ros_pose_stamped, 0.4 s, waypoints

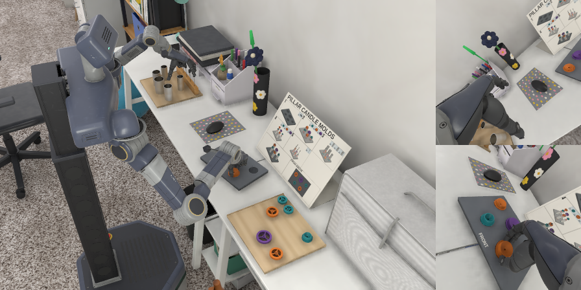R 505 -89 33, 0 0 -100, 64 77 0, 33, tips 16 22 124, 24 70 125, 6 70 125, -10 43 56, -22 42 51. L 416 325 286, 0 0 -100, -100 0 0, 96, tips 15 12 123, 23 -106 124, 6 -106 125, -10 -40 66, -22 -39 60. Base. Camera -19 -1336 1323, 26 72 -65, 94 -35 -1
right_pose: {position: {x: 0.5049, y: -0.0893, z: 0.0329}, orientation: {x: 0.338, y: 0.941, z: 0.000, w: 0.000}}
right_gripper: {position: 0.0327}
right_thumb: {thumb_x: 0.0159, thumb_y: 0.0221, thumb_z: 0.1245}
right_index: {index_x: 0.0238, index_y: 0.0695, index_z: 0.1251}
right_middle: {middle_x: 0.0057, middle_y: 0.0702, middle_z: 0.1248}
right_ring: {ring_x: -0.0104, ring_y: 0.0430, ring_z: 0.0561}
right_little: {little_x: -0.0220, little_y: 0.0418, little_z: 0.0506}
left_pose: {position: {x: 0.4161, y: 0.3251, z: 0.2863}, orientation: {x: 0.707, y: -0.707, z: 0.000, w: 0.001}}
left_gripper: {position: 0.0960}
left_thumb: {thumb_x: 0.0151, thumb_y: 0.0123, thumb_z: 0.1230}
left_index: {index_x: 0.0232, index_y: -0.1056, index_z: 0.1243}
left_middle: {middle_x: 0.0059, middle_y: -0.1062, middle_z: 0.1253}
left_ring: {ring_x: -0.0100, ring_y: -0.0400, ring_z: 0.0662}
left_little: {little_x: -0.0216, little_y: -0.0393, little_z: 0.0597}
base: {forward: 0.0000, left: 0.0000, turn_left: 0.000}

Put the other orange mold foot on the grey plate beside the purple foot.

right_pose: {position: {x: 0.5045, y: -0.0892, z: 0.0324}, orientation: {x: 0.342, y: 0.940, z: 0.000, w: 0.000}}
right_gripper: {position: 0.0412}
right_thumb: {thumb_x: 0.0157, thumb_y: 0.0172, thumb_z: 0.1248}
right_index: {index_x: 0.0240, index_y: 0.0740, index_z: 0.1254}
right_middle: {middle_x: 0.0057, middle_y: 0.0754, middle_z: 0.1250}
right_ring: {ring_x: -0.0107, ring_y: 0.0425, ring_z: 0.0558}
right_little: {little_x: -0.0215, little_y: 0.0414, little_z: 0.0509}
left_pose: {position: {x: 0.4163, y: 0.3252, z: 0.2863}, orientation: {x: 0.707, y: -0.707, z: -0.001, w: 0.001}}
left_thumb: {thumb_x: 0.0151, thumb_y: 0.0120, thumb_z: 0.1231}
left_index: {index_x: 0.0226, index_y: -0.1057, index_z: 0.1242}
left_middle: {middle_x: 0.0055, middle_y: -0.1062, middle_z: 0.1253}
left_ring: {ring_x: -0.0103, ring_y: -0.0398, ring_z: 0.0670}
left_little: {little_x: -0.0206, little_y: -0.0385, little_z: 0.0598}
base: {forward: -0.0001, left: 0.0000, turn_left: 0.000}
